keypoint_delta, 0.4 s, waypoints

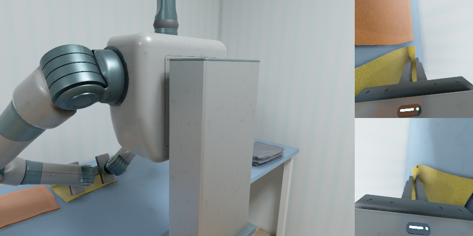R -417 535 1154, -64 41 64, 29 91 -30, 10. L -516 535 1053, -64 41 65, -29 -91 30, 13. Base. Camera 563, 0 22 98, 100 -1 0

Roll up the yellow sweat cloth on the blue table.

R503502496501502500498494503 L504501496500502500498494503 B500500500
